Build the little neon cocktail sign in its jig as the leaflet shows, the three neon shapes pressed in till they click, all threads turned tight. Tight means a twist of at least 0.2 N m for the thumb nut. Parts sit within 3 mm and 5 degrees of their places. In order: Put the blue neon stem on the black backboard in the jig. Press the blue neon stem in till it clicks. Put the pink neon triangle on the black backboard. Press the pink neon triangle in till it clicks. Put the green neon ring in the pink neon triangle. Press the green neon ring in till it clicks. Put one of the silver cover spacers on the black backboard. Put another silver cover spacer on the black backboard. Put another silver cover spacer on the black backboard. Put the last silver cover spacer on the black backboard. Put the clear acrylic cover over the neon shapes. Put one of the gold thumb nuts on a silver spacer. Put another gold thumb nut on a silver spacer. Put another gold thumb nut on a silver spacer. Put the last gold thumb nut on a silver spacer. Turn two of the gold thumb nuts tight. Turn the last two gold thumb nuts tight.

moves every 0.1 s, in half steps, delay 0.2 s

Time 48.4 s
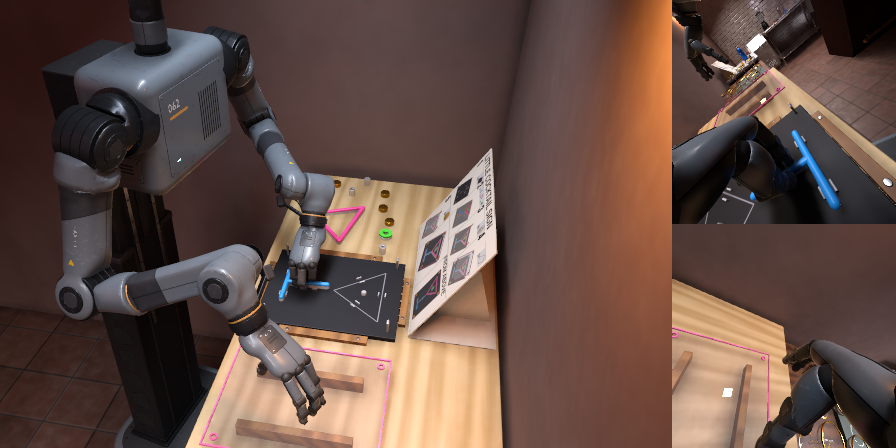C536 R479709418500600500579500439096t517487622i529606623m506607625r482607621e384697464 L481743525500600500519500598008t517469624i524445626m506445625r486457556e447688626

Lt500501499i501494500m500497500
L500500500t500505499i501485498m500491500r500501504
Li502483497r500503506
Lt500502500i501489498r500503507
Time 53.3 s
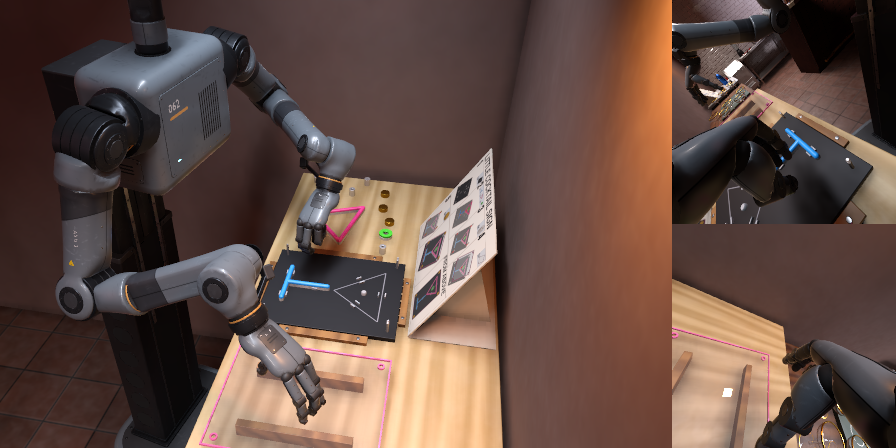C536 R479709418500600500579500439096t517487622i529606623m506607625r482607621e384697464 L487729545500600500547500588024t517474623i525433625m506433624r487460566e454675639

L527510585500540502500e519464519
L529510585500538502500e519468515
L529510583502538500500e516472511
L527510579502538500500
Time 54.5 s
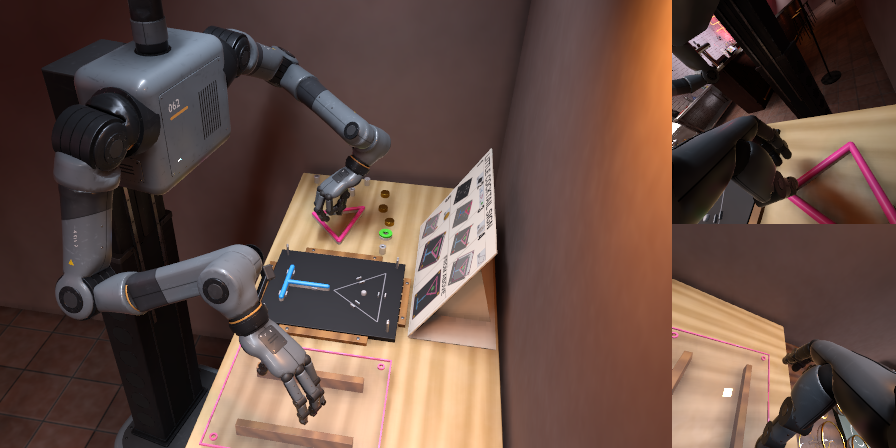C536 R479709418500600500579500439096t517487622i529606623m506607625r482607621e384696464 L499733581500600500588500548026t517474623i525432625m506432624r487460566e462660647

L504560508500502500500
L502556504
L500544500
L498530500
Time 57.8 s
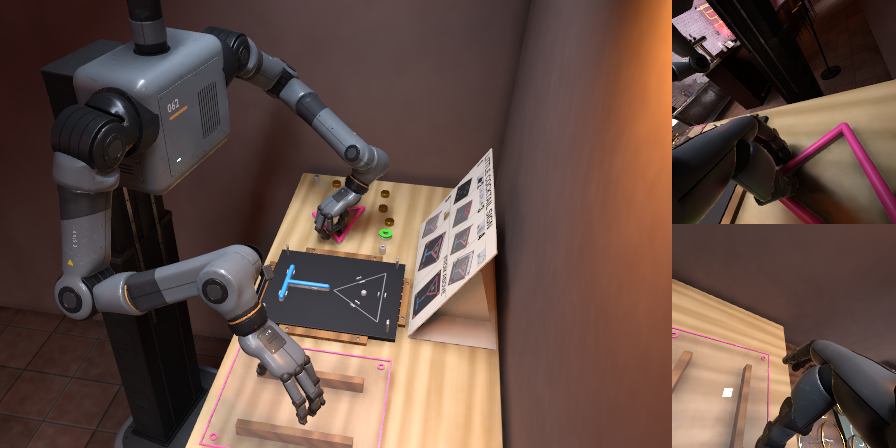C536 R478709418500600500579500439096t517487622i529606623m506607625r482607621e384696464 L500747581501600501587499549026t517474624i525432625m506432624r487460566e462667643

Lm500504500
Lt500494500i500505500m500504500
Lt500495500i500505500m500505500
Lt500495500i500505500
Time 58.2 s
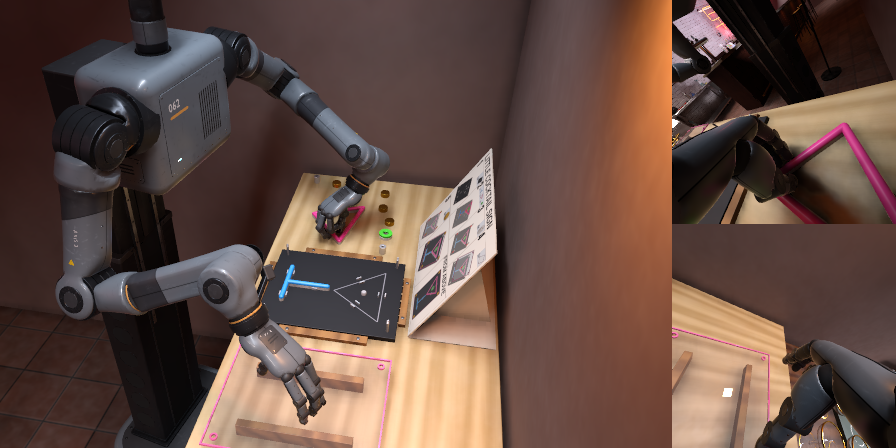C536 R479709418500600500579500439096t517487622i529606623m506607625r482607621e384697464 L500747581500600500587500549018t517470624i525436625m506436624r487460566e462667643

Lt500495500i500505500m500505500
Lt500498500i500501500m500501500
Lt501489496i500505498m500504498r500499499
Lt502478491i499510496m500509495r500500497
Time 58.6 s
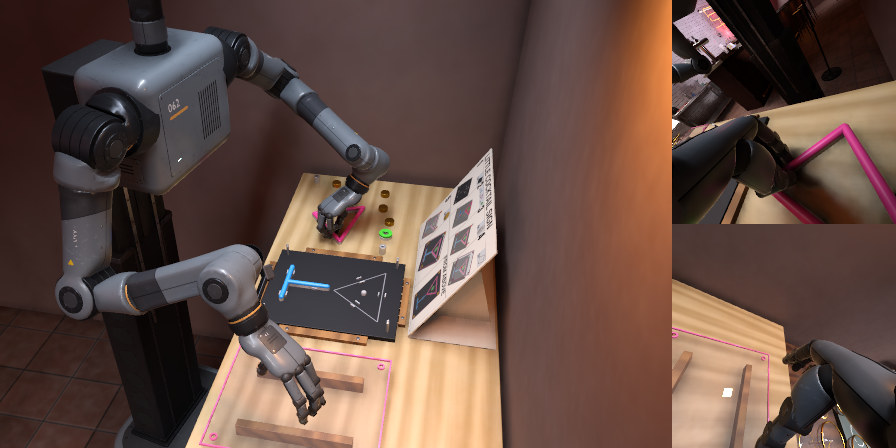C536 R479709418500600500579500439096t517487622i529606623m506607625r482607621e384696464 L500747581500600500587500549009t517466624i525440625m506440625r487460566e462667643

L500496500t504471487i499514494m500513493
L500472500t504473488r500500497
L500446500t504473488i499515494m500513494r500500497
L500430500r500500497
L500428498r500500497
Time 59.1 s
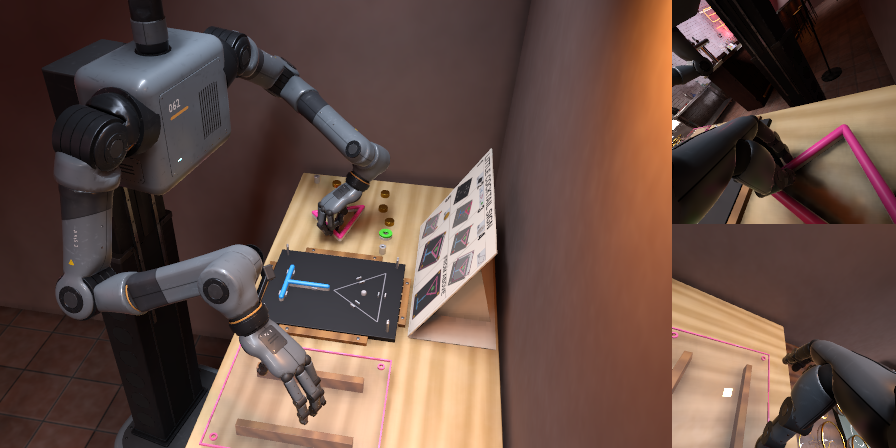C536 R479709418500600500579500439096t517487622i529606623m506607625r482607621e384696464 L500743581500600500587500549006t517463623i525441624m506441624r487460563e462666643

L503430486500498500500
L507440468500496502500r500499497
L516460437500494502500
L523482409500492500500
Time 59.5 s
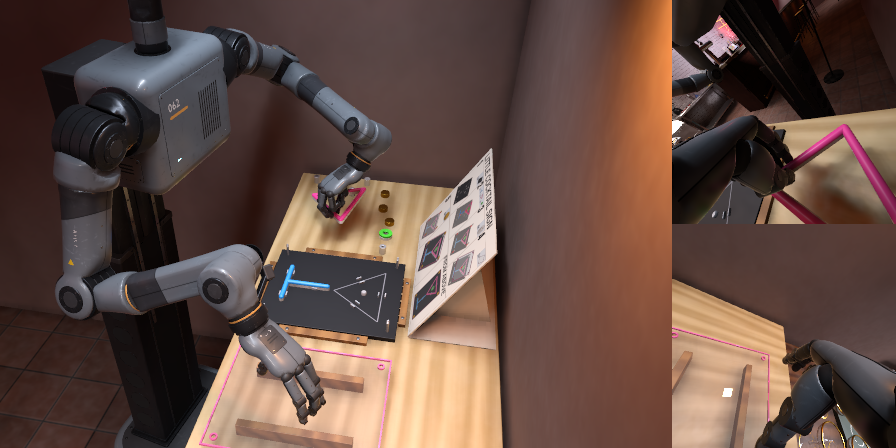C536 R479709418500600500579500439096t517487622i529606623m506607625r482607621e384696464 L500728579500600500587500550006t517463623i525441624m506441624r487460560e462659647

L526496397502492500500r500499499
L526500395500492500500
L524502395500492500500
L524502397500490498500
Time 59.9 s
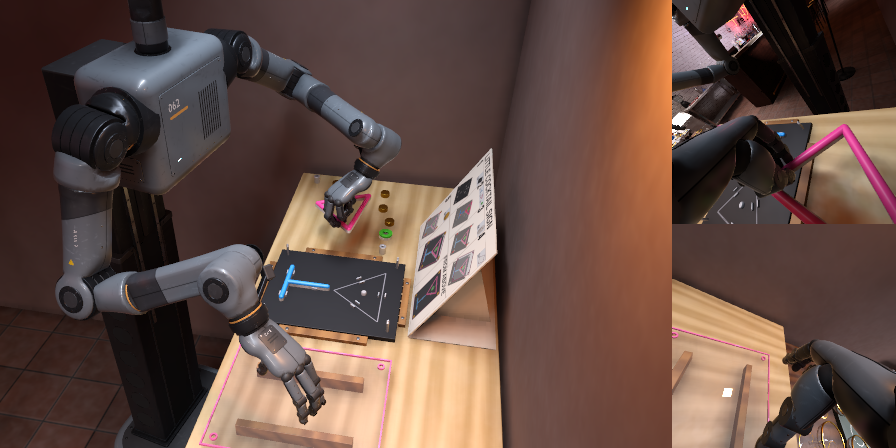C536 R479709418500600500579500439096t517487622i529606623m506607625r482607621e384696464 L505725560499600501584500554006t517463623i525441624m506441624r487458557e471666639

L524502397500490498500
L524500395498492498500r500499499
L524500395498492498500
L524502395500490498500
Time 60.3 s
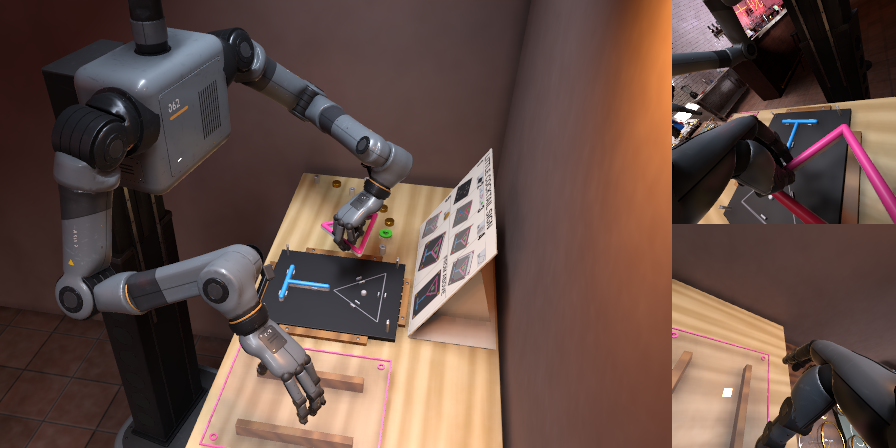C536 R479709418500600500579500439096t517487622i529606623m506607625r482607621e384696464 L510725537499600501580500560006t517463623i525441624m506441624r487458557e481673623

L522502397500490500500
L522504405500492500500
L517514423498494498500
L512526445498494498500
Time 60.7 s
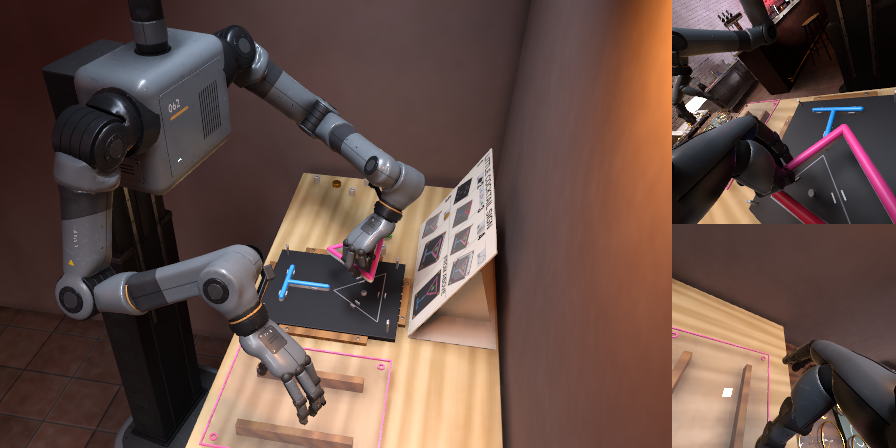C536 R479709418500600500579500439096t517487622i529606623m506607625r482607621e384696464 L515726515499600501576500565006t517463623i525441624m506441624r486457556e489677604

L507536472
L504536488
L500524498
hold
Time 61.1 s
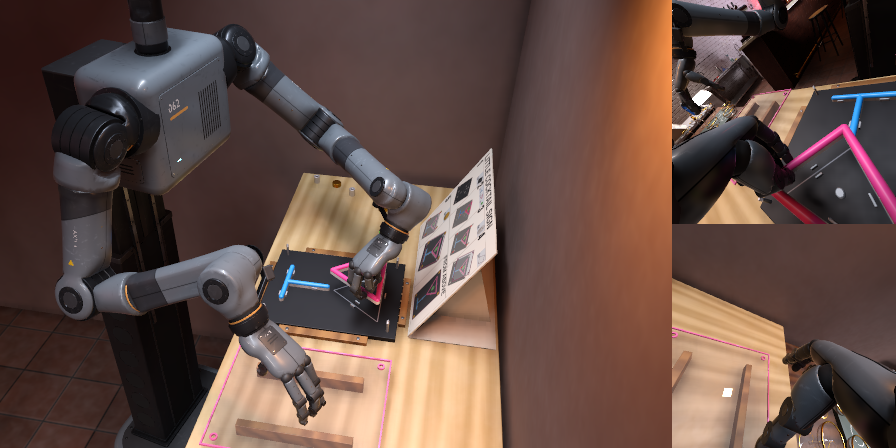C536 R479709418500600500579500439096t517487622i529606623m506607625r482607621e384696464 L517732504499600501574500567006t517463623i525441624m506441624r486457556e491677592

hold
hold
hold
L502514498
L506530498
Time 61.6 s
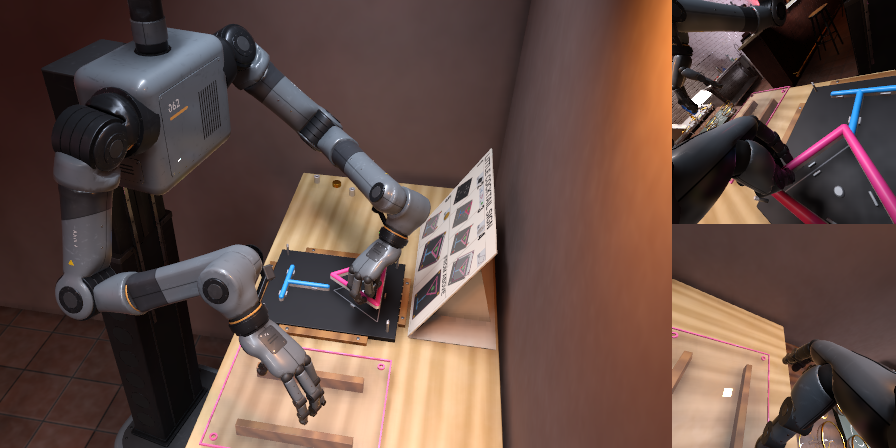C536 R479709418500600500579500439096t517487622i529606623m506607625r482607621e384696464 L517734504500600500574500567006t517463623i525441624m506441624r486457556e491678592

L504538498
L500538498
L498532500
L500522500
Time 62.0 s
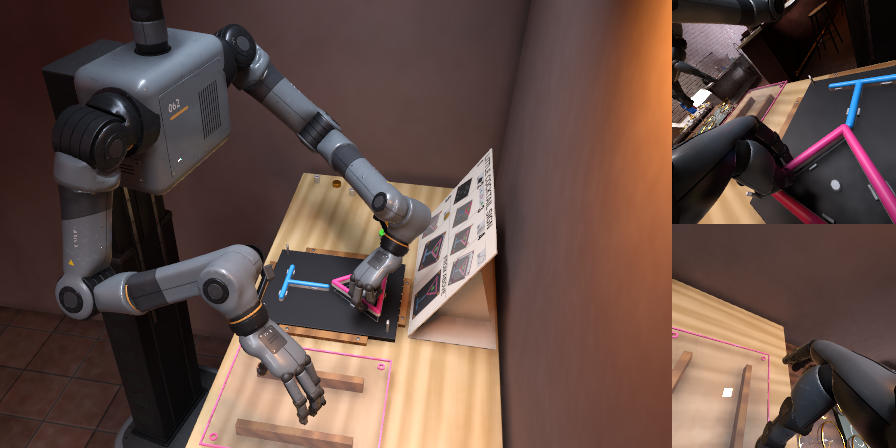C536 R479709418500600500579500439096t517487622i529606623m506607625r482607621e384696464 L518740504499600500574500567006t517463623i525441624m506441624r486457556e490679590

L500512500
hold
hold
Lt502486495i499508497m500506497
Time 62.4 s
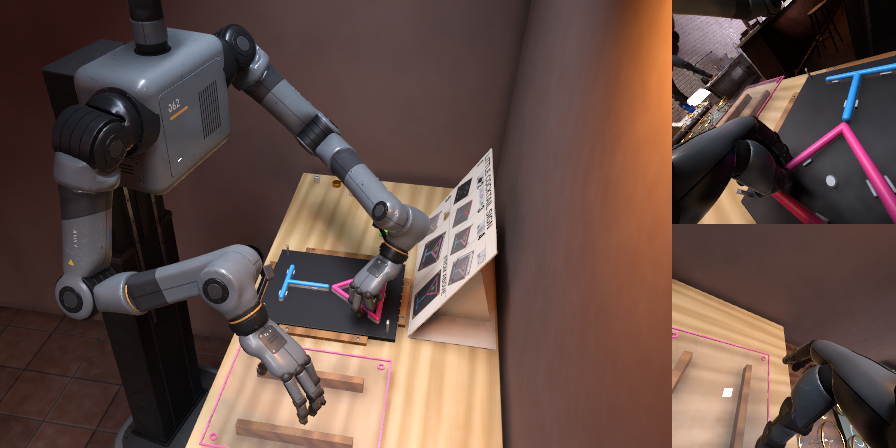C536 R479709418500600500579500439096t517487622i529606623m506607625r482607621e384696464 L518744504500600500574500567006t517463623i525441624m506441624r486457556e489680588

Lt501500500i500501500m500501500
Lt500501500i500499500m500499500
Lt500501500i500498500m500498500
Lt500501500i500498500m500498500
Lt500502500i500497500m500497500
Lt500508500i501494500m500494500r500501504
Lr500501505
Lt500507500i500497500m500497500r500501505
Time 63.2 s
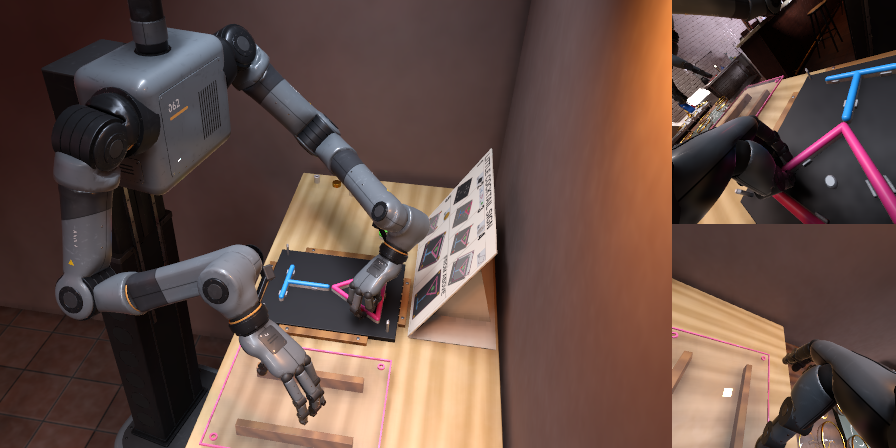C536 R479709418500600500579500439096t517487622i529606623m506607625r482607621e384696464 L518744504500600500574500567012t517466624i525438625m506438624r486457556e489680588

Lt500502500r500501505
Lr500501505
L502498502t500499500r500501504
L502486502
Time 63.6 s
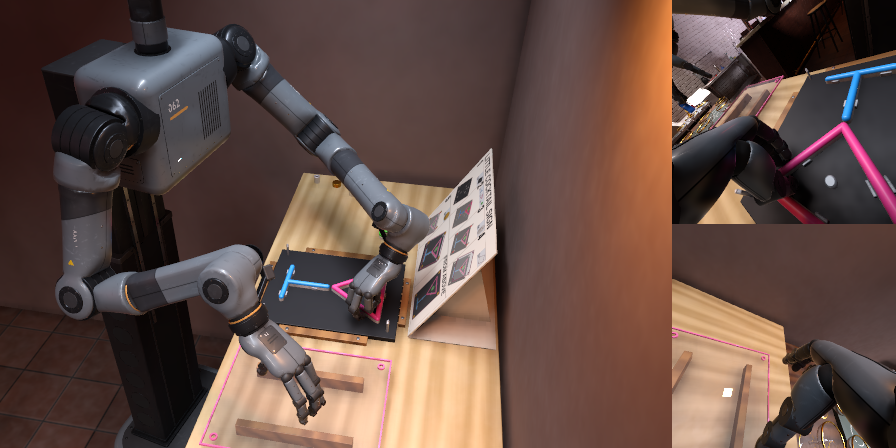C536 R479709418500600500579500439096t517487622i529606623m506607625r482607621e384696464 L518744504500600500574500567024t517474624i525433625m506433624r487459562e489680588

L500464502500498500500r500500501
L500460502500490500500t500506500i501494500m500494500r500500501
L498476506500478500500t500512500i501489500m500489500
L496492508500468500500t500516500i501484500m500484500
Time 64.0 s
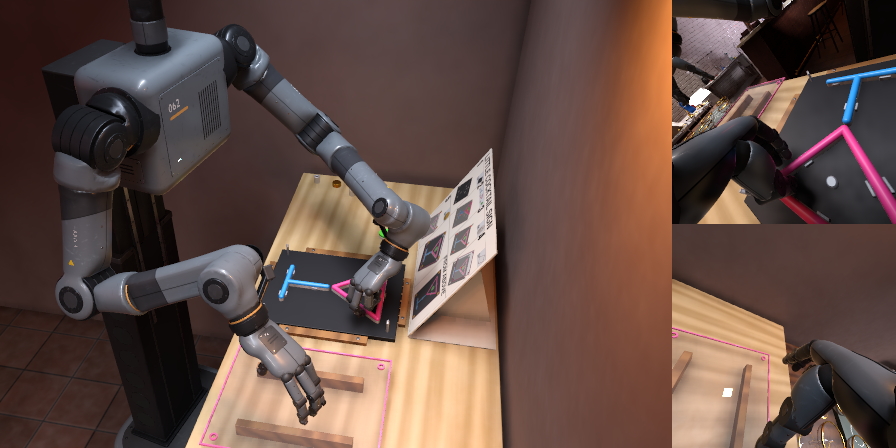C536 R479709418500600500579500439096t517487622i529606623m506607625r482607621e384696464 L518741504500600500574500568024t517473624i525433625m506433624r487460566e490679589

L498498510500464500500t500518500i502483500m500483500
L498500510500462500500t500518500i502482500m500482500
L496500508500462500500t500518500i502483500m500482500
L498500508500462500500t500514499i501488500m500486500
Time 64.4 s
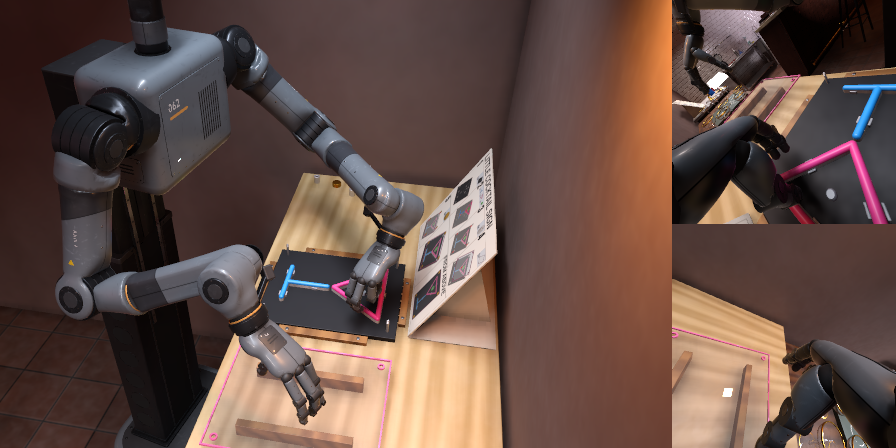C536 R479709418500600500579500439096t517487622i529606623m506607625r482607621e384696464 L518737506500600500558500582055t517489624i527417625m506417624r487460567e486681596

L498500510500462500500i501493500
L498502510500464500500m500497500
L498502510500464498500
L498500508500462498500
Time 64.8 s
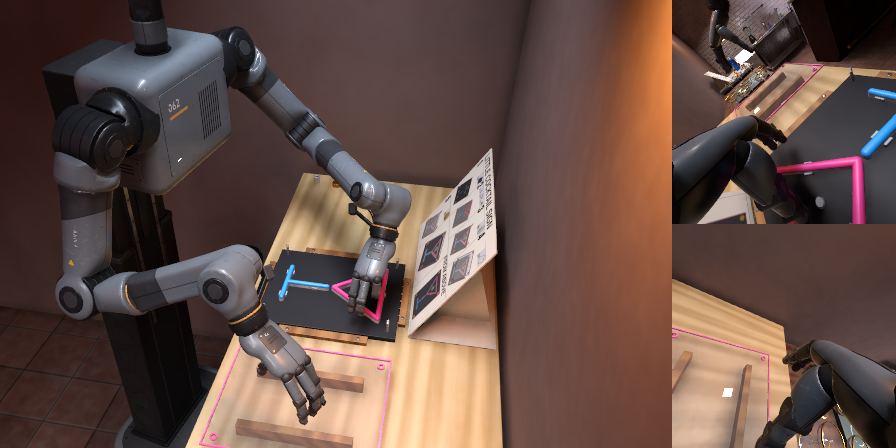C536 R479709418500600500579500439096t517487622i529606623m506607625r482607621e384696464 L518737508499600500532500595092t517507623i529399625m506399624r487460567e480684603

L496500508500462500500
L496500510500464500500
L498502510500464500500
L498502508500462500500
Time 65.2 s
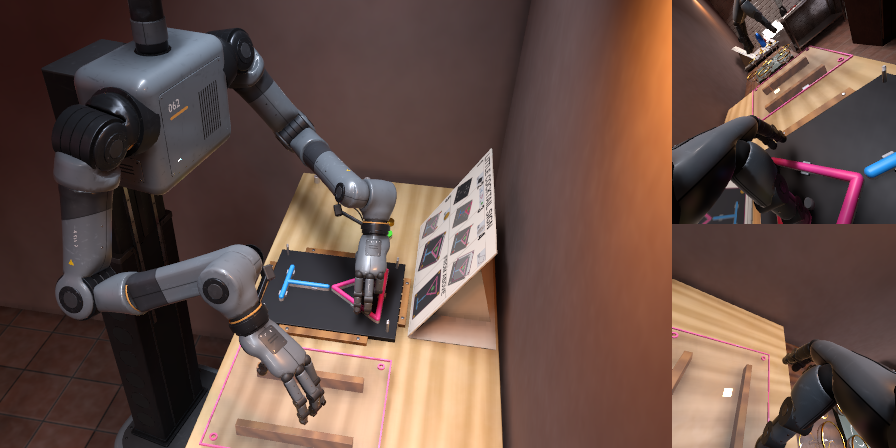C536 R479709418500600500579500439096t517487622i529606623m506607625r482607621e384696464 L517737510500600500505500600093t517508623i529398625m506398624r487460567e473688608

L498500508500462500500e452522498
L496500508502464498500
L496500508502464498500
L498500510500464500500
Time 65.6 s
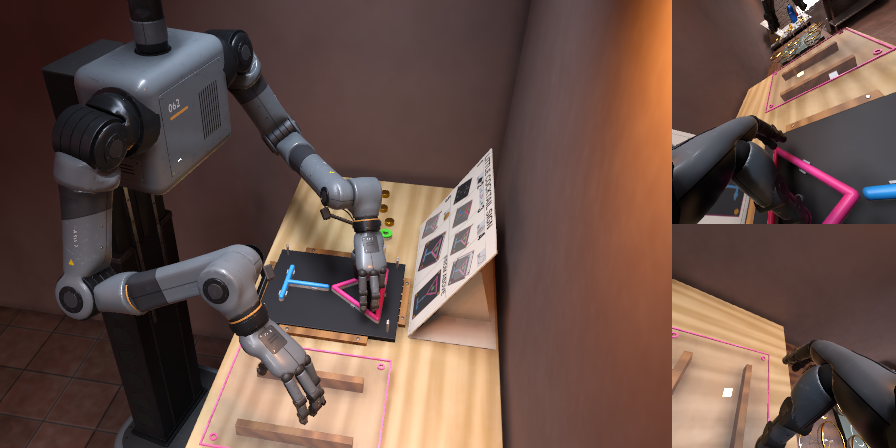C536 R479709418500600500579500439096t517487622i529606623m506607625r482607621e384697464 L517738512499600499477500597093t517508623i529398625m506398624r487460567e463692609

L498500510500462500500
L498500508500462500500
L498502508502464500500
L496502508502464498500
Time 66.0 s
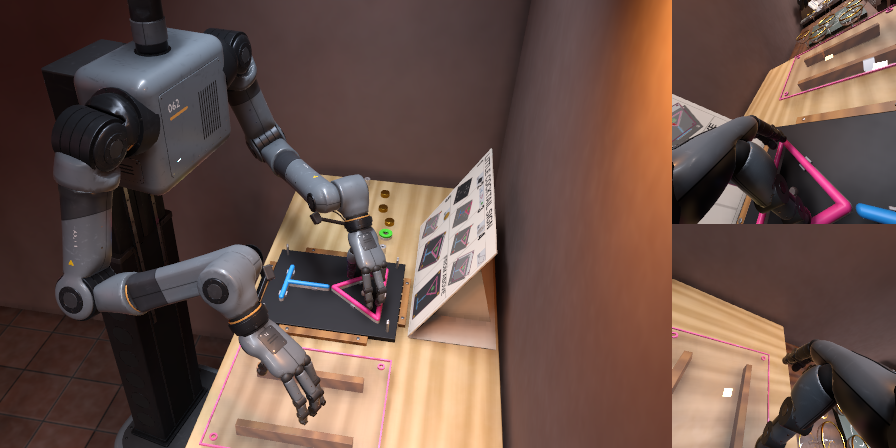C536 R479709418500600500579500439096t517487622i529606623m506607625r482607621e384697464 L516738514499600500451500587093t517508623i529398625m506398624r487460567e453695607

L496502508502462498500
L498500508500462500500
L498500510500464500500
L496500510502464500500e471506481
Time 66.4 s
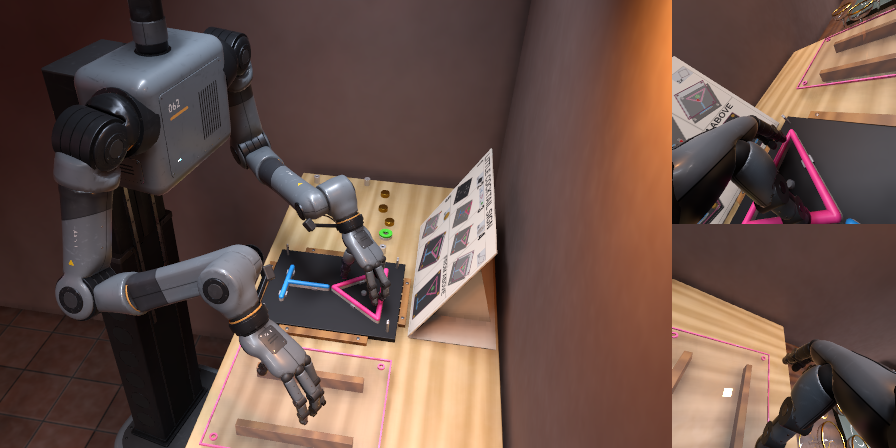C536 R479709418500600500579500439096t517487622i529606623m506607625r482607621e384697464 L516738516500600500426500568093t517508623i529398625m506398624r487460567e442699601

L498500508502462500500e486502491
L498502508500462500500e496500496
L498502510500464500500e502500500
L498500510502466500500e502502496
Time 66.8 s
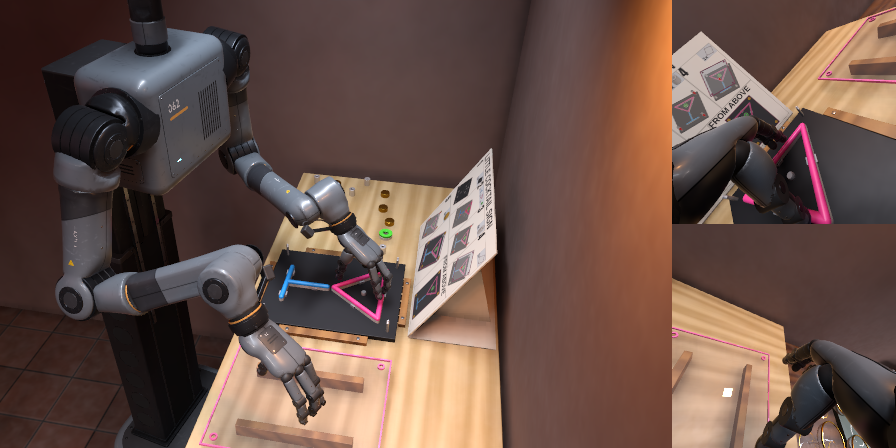C536 R479709418500600500579500439096t517487622i529606623m506607625r482607621e384697464 L515738518500600500412500548093t517508623i529398625m506398624r487460567e438699599

L498500508502466500500e506502496
L498500504500474500500e508500498
hold
L500500502500498500500
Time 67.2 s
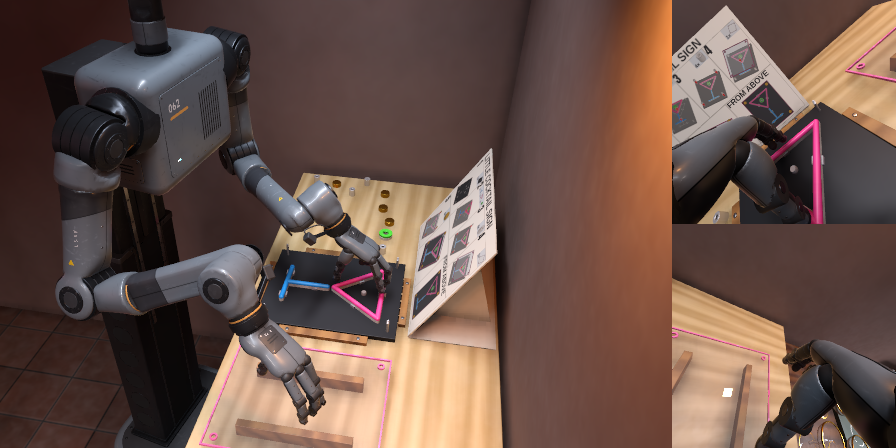C536 R479709418500600500579500439096t517487622i529606623m506607625r482607621e384697464 L515738520500600500402500520093t517508623i529398625m506398624r487460567e439699598

hold
hold
hold
L500506500
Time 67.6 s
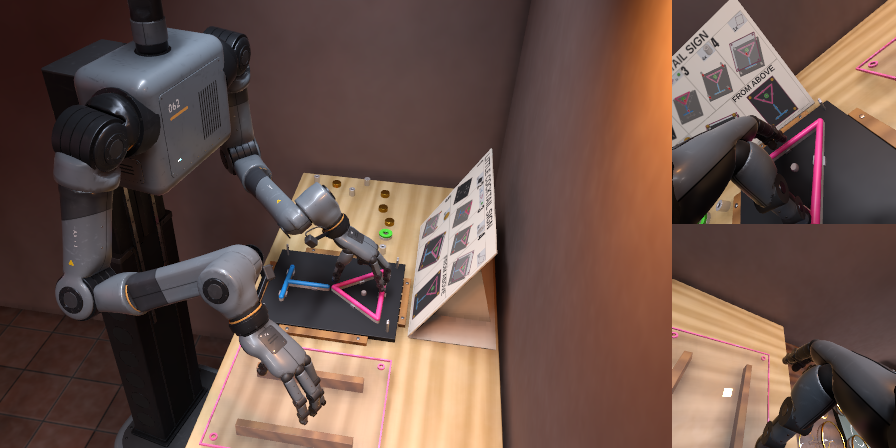C536 R479709418500600500579500439096t517487622i529606623m506607625r482607621e384697464 L515738520500600500402500518093t517508623i529398625m506398624r487460567e439699598

L500518500
L500524500
L500522500
L498524500
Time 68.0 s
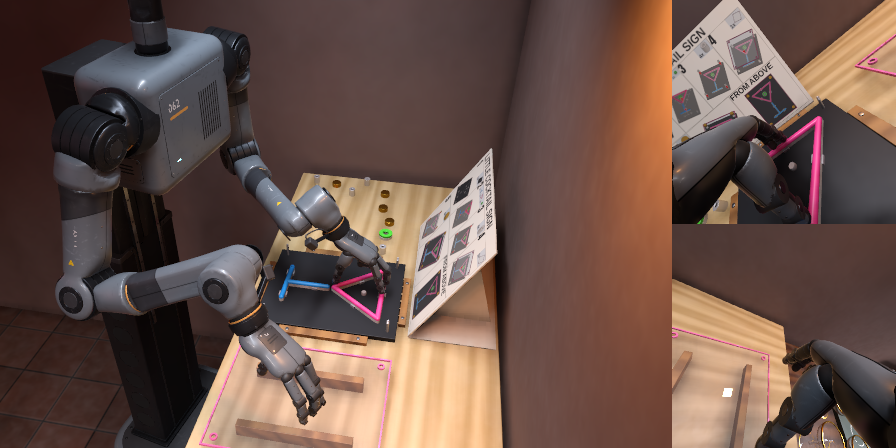C536 R479709418500600500579500439096t517487622i529606623m506607625r482607621e384697464 L515741520500600500402500518093t517508623i529398625m506398624r487460567e439699598

L498530500m500500501
L498532500
hold
Lt501499501
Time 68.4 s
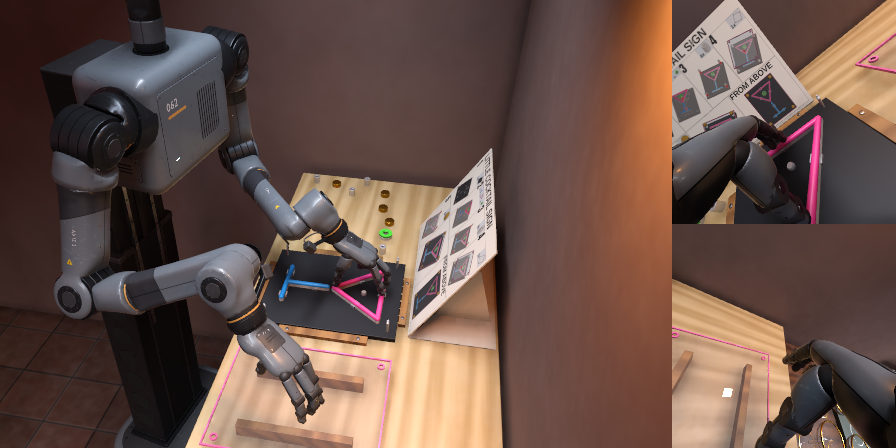C536 R478709418500600500579500439096t517487622i529606623m506607625r482607621e384696464 L515742520503600499402503517094t516509623i529398625m506399623r487460567e438699598

Lt501498501m500499502
hold
L496514502m500499503
L498486502t502498501
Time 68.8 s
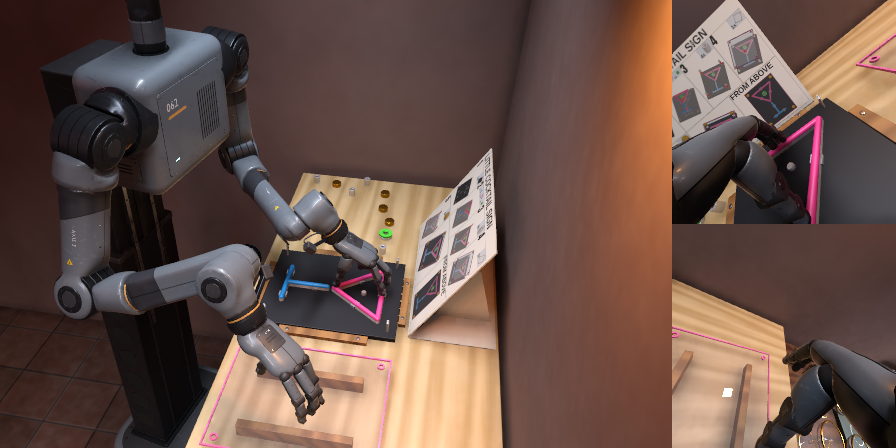C536 R478709418500600500579500439096t517487622i529606623m506607625r482607621e384697464 L515742520503600499402503517093t516509623i529398625m506399623r487460567e438699598

L502454508500502506500t501496500i500505500m500509501
L509422520500506502500t500491500i499510500m500509499e513498514
L514430547500512502500t499491500i499510500m500508499e513492538
L523464575500518502500i499510499m500509499
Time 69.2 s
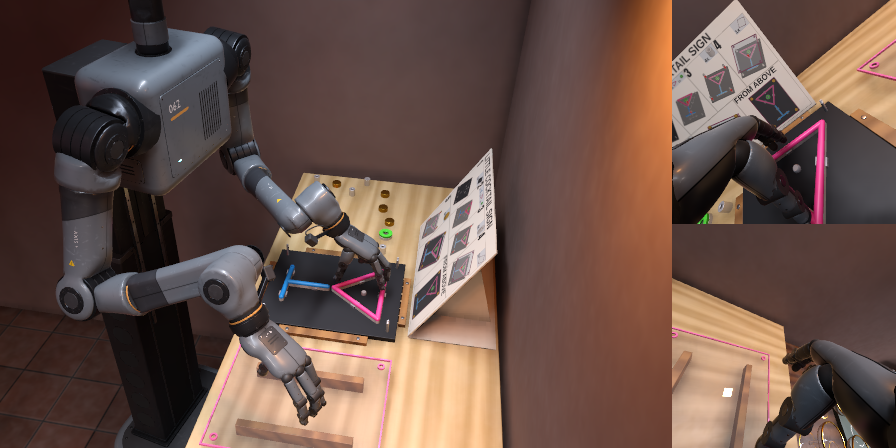C536 R479710418500600500579500439096t517487622i529606623m506607625r482607621e384697464 L516735521501600500402501518087t517506624i528402625m506403626r487460567e438699598

L532494593500522502500i499510500m500512500
L536508599500524500500t500497498i499510500m500512500
L536510597500526500500t500492499i500505500m500505500
L534510597500526500500t500490500i500504500m500505500
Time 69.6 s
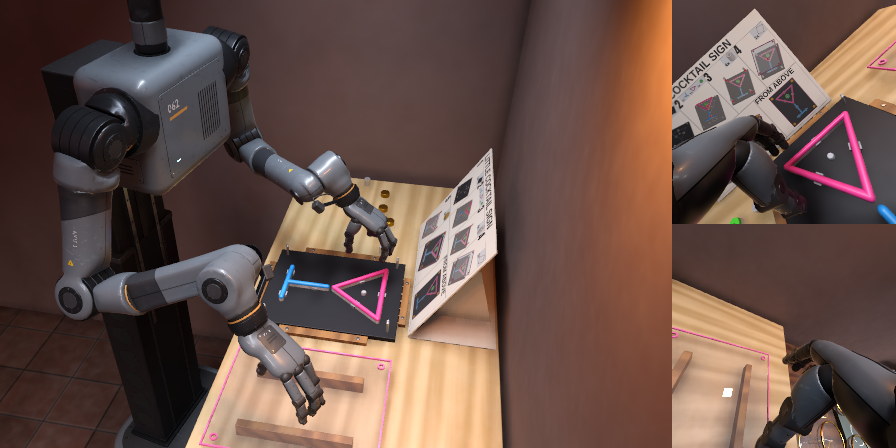C536 R478709418500600500579500439096t517487622i529606623m506607625r482607621e384697464 L521728537500600500405500532065t517497624i527415625m506415625r487460567e440696610

L532510595500524500500t500498500i500501500m500501500
L532510595500524500500t501487499i499509499m500510498r500500499
L534510595498524500500t500499500i500502500m500502500r500501500e515438575
L534510593498524500500t500496500i500501500r500501500
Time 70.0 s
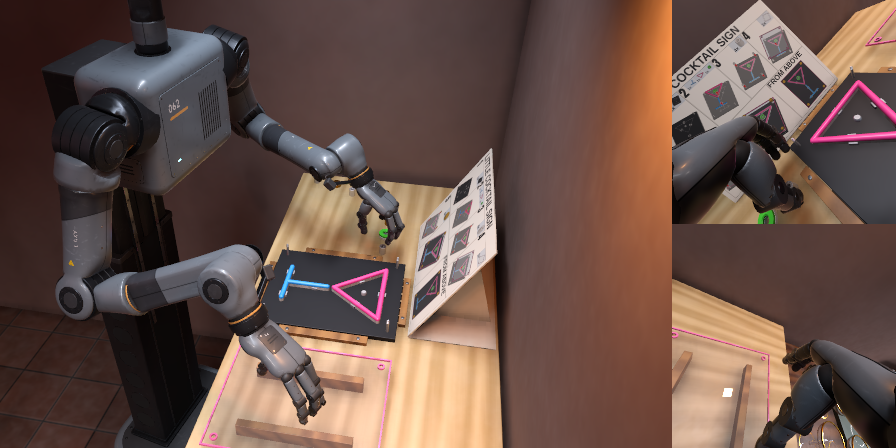C536 R479709418500600500579500439096t517487622i529606623m506607625r482607621e384697464 L528731558500600500413500550052t517489624i527420625m506421625r487460567e440688628

L529510581500520500500r500500501
L522508561500516500500
L513504538500510500500
L505500516
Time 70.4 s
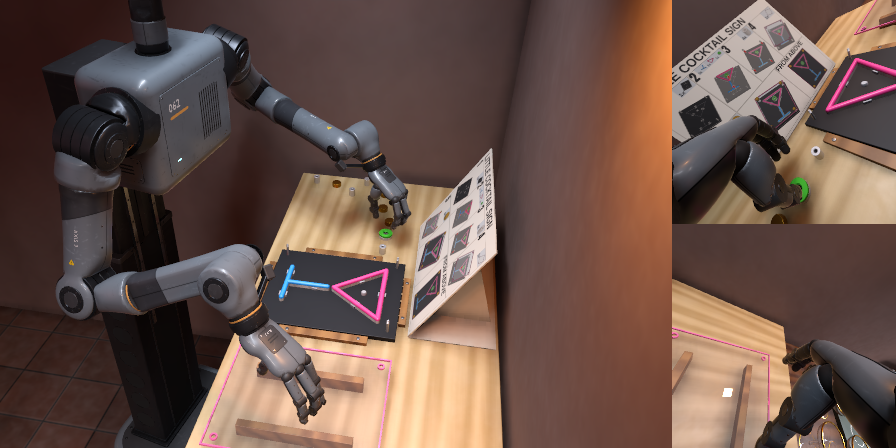C536 R479709418500600500579500439096t517487622i529606623m506607625r482607621e384697464 L536733577500600500424500564045t517484624i526423625m506423625r487460567e444673644

hold
hold
hold
L496526502
L492550506
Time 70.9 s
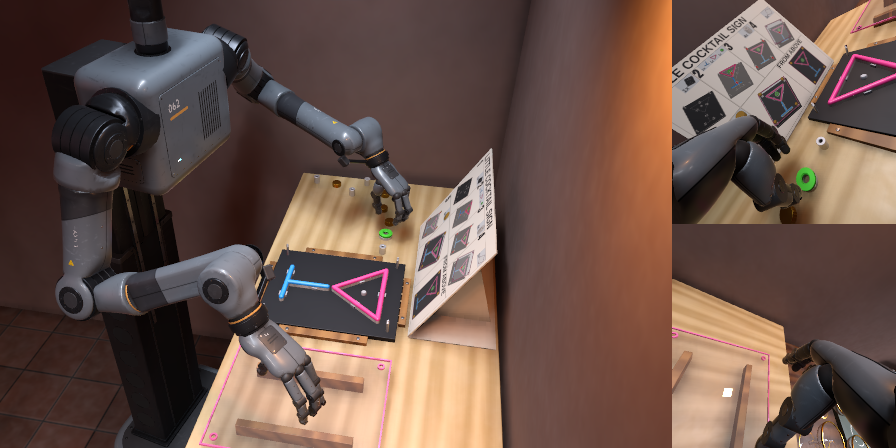C536 R479709418500600500579500439096t517487622i529606623m506607625r482607621e384697464 L536733580500600500425500566045t517484624i526423625m506423625r487460567e445671645

L492558504
L496554502
L498542500
L498530500
